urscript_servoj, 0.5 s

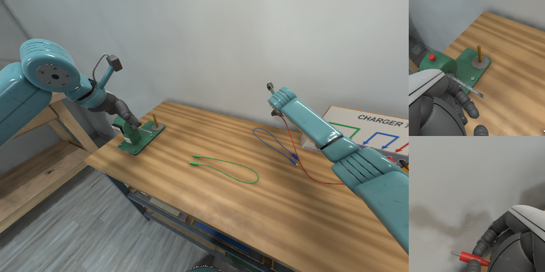R joints 73 28 -51 66 11 -86 121, 724 -358 95, 57 5 -82, 7 -100 -1, 0, tips 18 35 106, 19 55 108, 7 45 63. L joints 81 52 -49 115 75 -98 101, 505 200 202, -7 -58 -81, -76 -50 42, 5, tips 18 -33 107, 18 -62 108, 6 -43 74. Torso joints 263. Base. Head 0 43. Camera 169 0 473, 73 0 -68, 0 -100 0
servoj([1.2708, 0.4919, -0.8858, 1.1527, 0.1907, -1.5085, 2.1057]) # right
rq_move(255) # right
set_thumb([0.018, 0.035, 0.106]) # right
set_index([0.019, 0.055, 0.108]) # right
set_middle([0.007, 0.045, 0.063]) # right
servoj([1.4101, 0.9006, -0.8466, 2.0013, 1.3067, -1.7072, 1.7709]) # left
rq_move(241) # left
set_thumb([0.018, -0.033, 0.107]) # left
set_index([0.018, -0.062, 0.108]) # left
set_middle([0.006, -0.043, 0.074]) # left
set_torso([0.263])
set_base([0.000, 0.000, 0.0000])
set_head([0.0003, 0.7503])

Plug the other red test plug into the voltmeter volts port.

servoj([1.1609, 0.6569, -0.6609, 1.5969, 0.4623, -1.7940, 2.2373]) # right
set_thumb([0.019, 0.041, 0.103]) # right
set_index([0.020, 0.049, 0.105]) # right
set_middle([0.007, 0.044, 0.063]) # right
set_middle([0.006, -0.043, 0.073]) # left
set_base([0.000, 0.000, -0.0001])
